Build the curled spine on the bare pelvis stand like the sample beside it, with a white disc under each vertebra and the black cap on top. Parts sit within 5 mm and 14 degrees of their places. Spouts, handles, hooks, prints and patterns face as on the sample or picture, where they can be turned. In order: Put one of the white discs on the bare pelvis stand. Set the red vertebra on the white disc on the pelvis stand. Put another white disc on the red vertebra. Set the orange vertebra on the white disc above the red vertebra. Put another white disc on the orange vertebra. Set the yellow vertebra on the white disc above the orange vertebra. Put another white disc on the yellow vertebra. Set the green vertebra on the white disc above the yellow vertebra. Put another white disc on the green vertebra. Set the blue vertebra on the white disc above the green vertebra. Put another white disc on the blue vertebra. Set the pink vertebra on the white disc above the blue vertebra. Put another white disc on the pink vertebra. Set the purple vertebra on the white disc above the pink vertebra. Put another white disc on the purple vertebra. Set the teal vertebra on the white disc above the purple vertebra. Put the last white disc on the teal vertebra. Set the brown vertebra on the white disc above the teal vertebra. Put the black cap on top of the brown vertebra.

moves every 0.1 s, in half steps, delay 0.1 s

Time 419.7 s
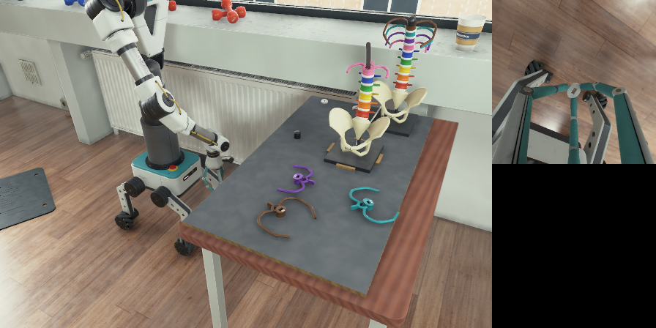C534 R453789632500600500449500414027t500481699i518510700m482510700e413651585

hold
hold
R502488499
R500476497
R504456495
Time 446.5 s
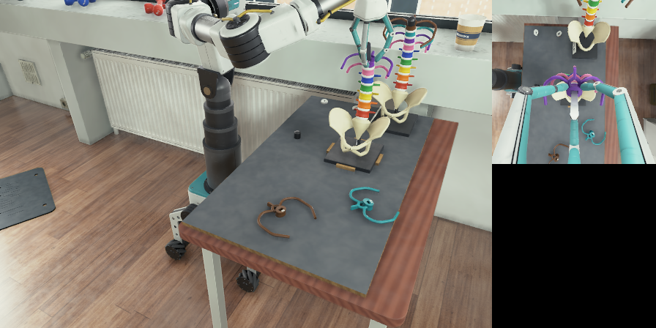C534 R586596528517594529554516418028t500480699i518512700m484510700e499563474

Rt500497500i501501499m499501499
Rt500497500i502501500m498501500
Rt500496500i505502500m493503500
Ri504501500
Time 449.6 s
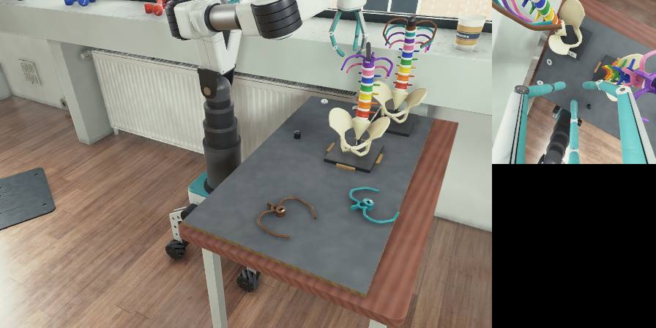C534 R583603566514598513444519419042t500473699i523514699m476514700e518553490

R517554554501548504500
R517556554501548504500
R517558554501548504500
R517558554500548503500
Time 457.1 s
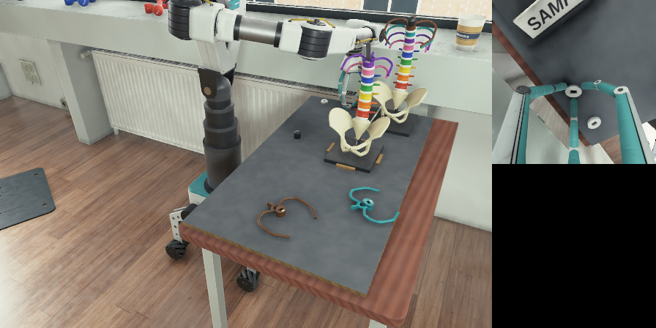C534 R596672613500600500400500502033t500477699i520511699m481511700e546584541

Rt500504500i496498500m505497499
R500500500t500500501i496498500m505497499
Rt500502499i497498499m505497498
Rt500503499
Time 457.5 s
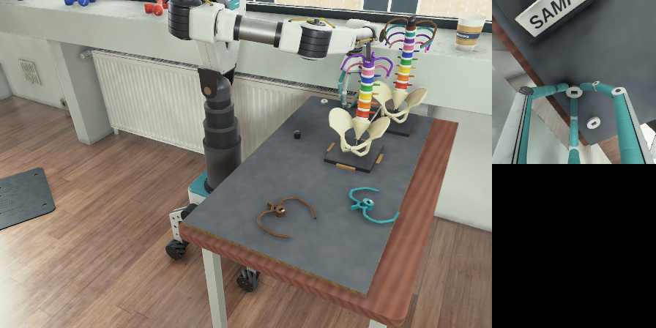C534 R596672613500600500400500501028t500480700i517510700m482510700e546584541

hold
hold
R498488501
R498474501i497498499
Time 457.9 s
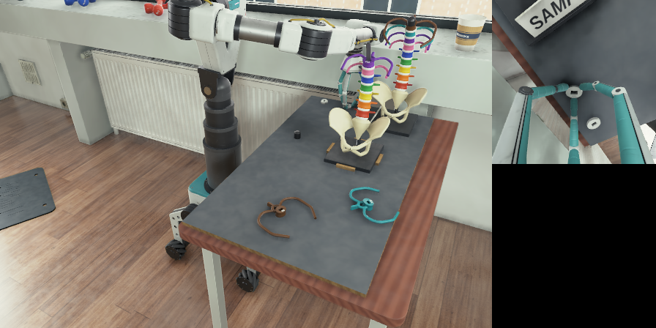C534 R597672613500600500400500501027t500480699i517510699m483510699e546584541

R492448499500502497500
R482426493500506493500
R466404480499514486500
R451388467499520481500
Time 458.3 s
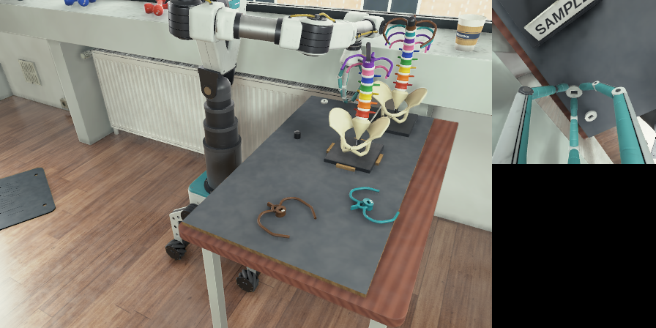C534 R595663612502600500400502503027t500480699i517510699m483510699e546581539

R448382449503526480500
R453382433507528482500
R465386419511528487500
R475388412515528489500
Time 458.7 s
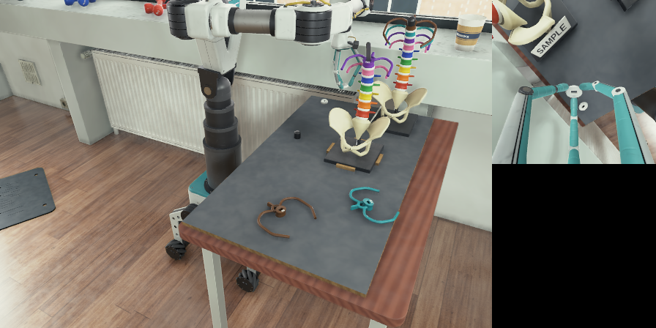C534 R588644604514599501403514518027t500480699i517510699m483510699e542568524

R481390407517526493500
R485392405518526494500
R490394401518526497500
R492398402519526499500
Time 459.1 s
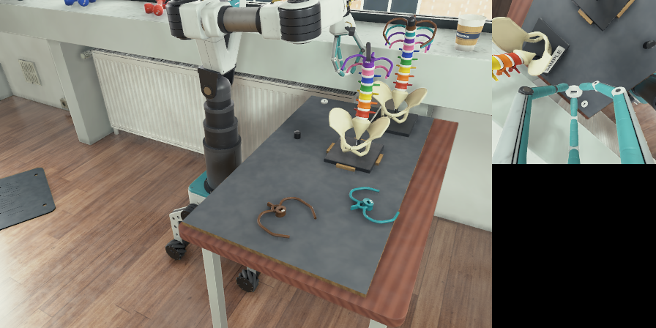C534 R585625588520598508407516534027t500480699i517510699m483510699e532561505

R496398399520526497500
R496400399522524499500
R496400396523524501500
R496402396523524501500
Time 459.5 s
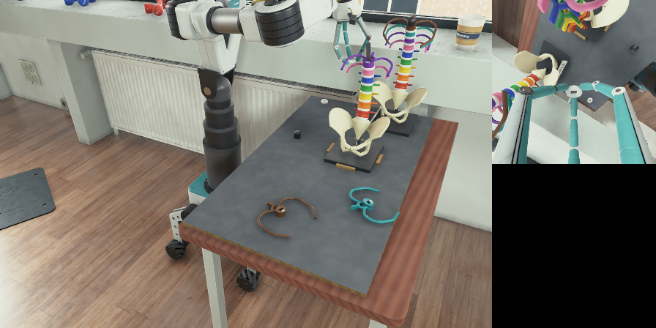C534 R585608571523596517414512549027t500480699i517510699m483510699e519557490

R496404394522524503500e418486439
R495404392522524503500e421486446
R494406390524526505500e426492453
R493410389525526504500e433500460
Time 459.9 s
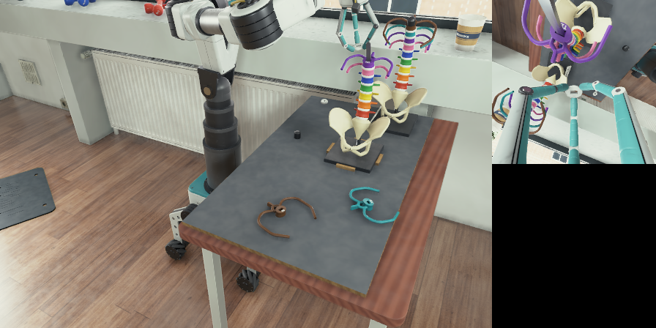C534 R584592553525593527422503562027t500480699i517510699m483510699e505555479

R490418385526526505500e436506463
R489422384528524507500e436502467
R483438386526524508500e442508471
R482452394524522509500e451508477
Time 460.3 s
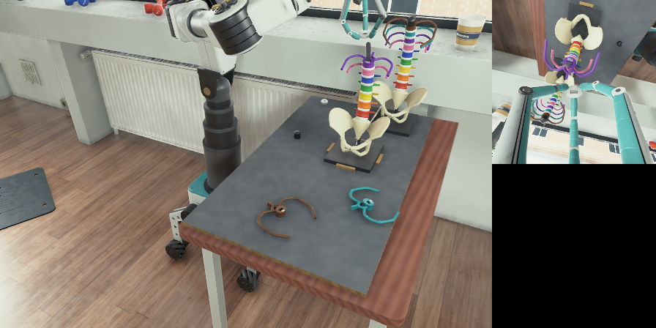C534 R583578533527589538432490573027t500480699i517510699m483510699e494555472

R479472411522518509500
R482488429518516507500
R490508455512512506500
R497520480508508504500
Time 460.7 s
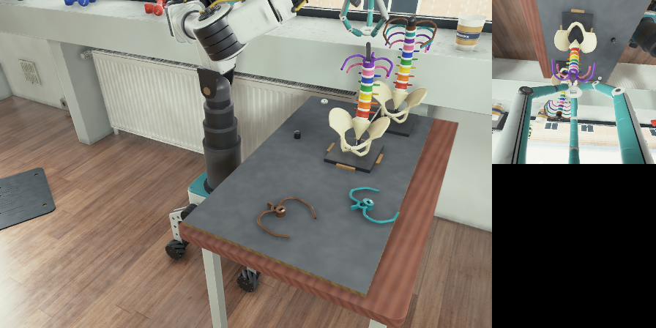C534 R580573518527585546441477578027t500480699i517510699m483510699e486557469

R503522500
R505520511
R503512510
hold
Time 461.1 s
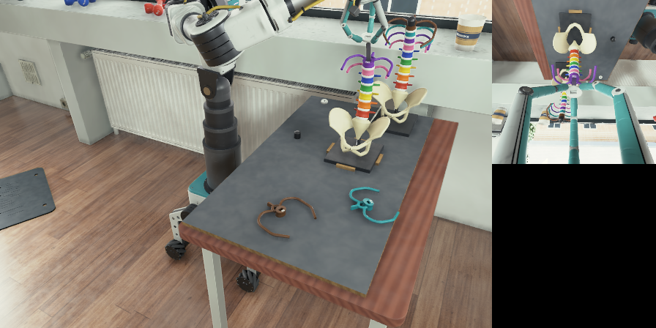C534 R580577517527584548443474578027t500480699i517510699m483510699e484559468

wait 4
R499498506
hold
Rt500503499i496499499m503497500
R501496504
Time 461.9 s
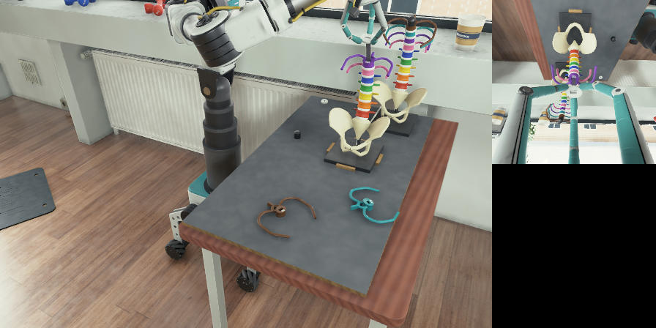C534 R580577518527584547443474578027t500480699i517510699m483510699e484560468

hold
hold
hold
R498500507499500498500
R499504508498500497500
